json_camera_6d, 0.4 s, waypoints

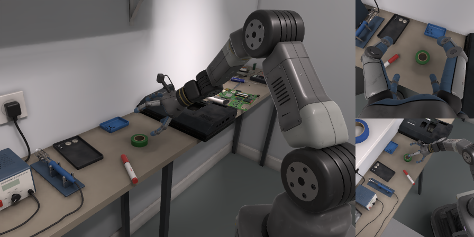R -87 -9 890, -78 40 48, 60 26 76, 111, tips 0 -62 123, 62 0 123, 0 62 123, -62 0 123. Camera 545, 6 -89 -46
{"arm": {"position": [-0.087, -0.009, 0.890], "rotation": [-0.179, -0.877, 0.446, 0.601, 0.262, 0.756], "gripper": 0.111, "thumb": [0.000, -0.062, 0.123], "index": [0.062, 0.000, 0.123], "middle": [0.000, 0.062, 0.123], "ring": [-0.062, 0.000, 0.123]}}

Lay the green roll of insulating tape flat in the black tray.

{"arm": {"position": [-0.132, 0.004, 0.955], "rotation": [-0.113, -0.829, 0.548, 0.764, 0.280, 0.581], "gripper": 0.111, "thumb": [0.000, -0.063, 0.124], "index": [0.062, 0.000, 0.124], "middle": [0.000, 0.062, 0.124], "ring": [-0.062, 0.000, 0.124]}}
